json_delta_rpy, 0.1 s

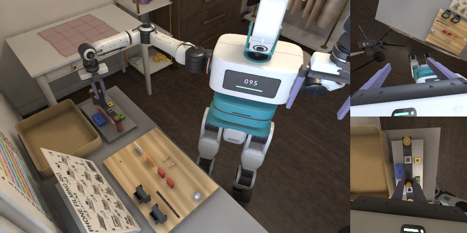R 161 -703 188, 0 0 -100, -74 68 0, 25. L 325 183 536, 0 0 -100, 0 -100 0, 128. Base. Camera 915 -40 1052, -63 -22 -75, -32 95 -1

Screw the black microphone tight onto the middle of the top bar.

{"right": {"position": {"x": 0.0, "y": 0.0, "z": 1.0}, "grip": 0.15}}
